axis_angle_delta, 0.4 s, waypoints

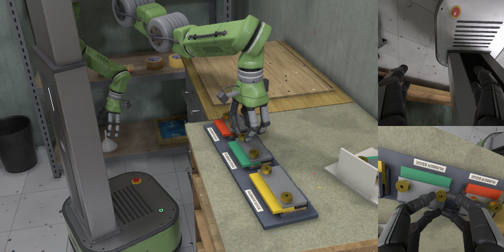R 158 -691 924, 0 0 -100, 3 100 0, 17, tips 18 -16 146, 18 17 146, -18 6 143, -18 -7 143. L 58 189 552, -42 0 -91, 0 -100 0, 126, tips 18 74 147, 18 -74 147, -18 -74 147, -18 74 147. Base. Camera -415 -1376 1465, 43 75 -50, 85 -53 -5

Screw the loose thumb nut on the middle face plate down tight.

right position: -0.8 -1.5 0.0; rotation: 0.00 0.00 -1.00 54.0; gripper: 0.3; thumb: 0.0 0.9 -0.4; index: 0.0 -1.4 -0.5; middle: 0.0 -0.4 -0.1; ring: 0.0 0.4 -0.2
left position: 0.0 0.0 0.0
base: 0.0 0.0 0.0
